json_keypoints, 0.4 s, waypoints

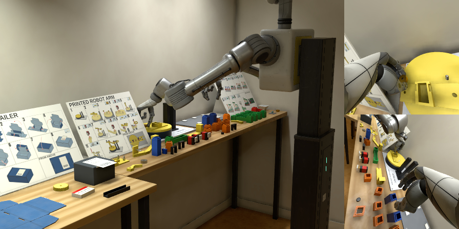R 527 -157 192, 0 0 -100, 67 74 0, 43, tips 14 21 134, 26 80 135, 7 80 135, -11 43 71. L 701 242 86, 0 -2 -100, -89 -45 1, 18, tips 16 -34 134, 26 -69 135, 6 -69 134, -11 -44 63. Base. Camera -759 2057 604, 57 -80 -20, -82 -58 0
{"right": {"points": [527.7, -156.6, 311.7, 506.3, -180.3, 191.8, 548.3, -133.4, 191.6], "thumb": [13.7, 20.9, 134.3], "index": [25.7, 79.8, 135.0], "middle": [7.3, 80.2, 135.3], "ring": [-10.7, 43.4, 71.3]}, "left": {"points": [701.9, 243.6, 206.1, 684.3, 233.1, 86.4, 718.6, 250.2, 86.0], "thumb": [15.9, -34.4, 133.6], "index": [25.5, -69.2, 134.8], "middle": [6.4, -68.5, 134.1], "ring": [-10.6, -44.3, 63.4]}, "base": [0.0, 0.0, 0.000]}

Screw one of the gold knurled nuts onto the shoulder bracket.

{"right": {"points": [527.7, -157.3, 311.5, 506.4, -180.9, 191.6, 548.4, -133.9, 191.5], "thumb": [13.5, 21.0, 134.3], "index": [25.8, 79.9, 135.0], "middle": [7.1, 81.1, 135.0], "ring": [-10.7, 43.4, 71.4]}, "left": {"points": [703.3, 241.0, 207.5, 700.4, 230.3, 87.5, 706.7, 252.4, 87.5], "thumb": [16.9, -48.8, 128.7], "index": [24.4, -62.3, 133.0], "middle": [6.6, -64.7, 132.8], "ring": [-11.1, -46.4, 60.5]}, "base": [0.1, 0.1, 0.000]}
